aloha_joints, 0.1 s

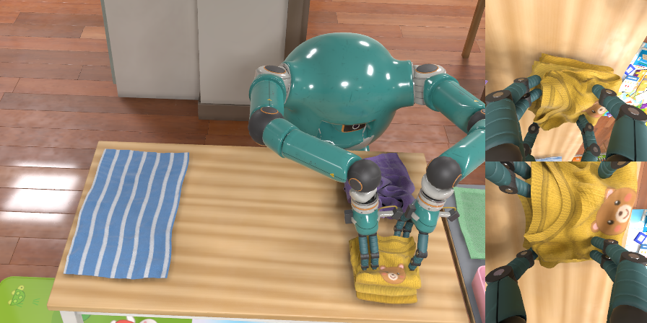R joints 142 43 -86 58 110 -88 48, 666 -45 845, 7 16 -99, 100 -4 7, 77, tips 0 -48 146, 12 46 147, -12 45 147. L joints 139 44 -79 59 -76 90 47, 671 53 850, 10 -16 -98, 100 1 10, 78, tips 0 49 146, 12 -46 147, -12 -46 147. Torso joints 220. Base. Camera 1581 -403 1993, -73 5 -68, 5 100 2
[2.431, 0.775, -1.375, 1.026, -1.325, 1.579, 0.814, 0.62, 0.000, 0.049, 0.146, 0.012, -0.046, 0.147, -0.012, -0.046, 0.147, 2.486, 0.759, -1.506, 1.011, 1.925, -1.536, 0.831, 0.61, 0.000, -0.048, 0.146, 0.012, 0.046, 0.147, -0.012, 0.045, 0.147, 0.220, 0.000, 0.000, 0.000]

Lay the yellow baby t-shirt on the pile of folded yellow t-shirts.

[2.434, 0.754, -1.378, 0.980, -1.323, 1.594, 0.791, 0.51, 0.000, 0.043, 0.146, 0.012, -0.034, 0.147, -0.012, -0.035, 0.147, 2.484, 0.742, -1.506, 0.970, 1.927, -1.551, 0.809, 0.50, 0.000, -0.043, 0.146, 0.012, 0.035, 0.147, -0.012, 0.033, 0.147, 0.220, 0.000, 0.000, 0.000]
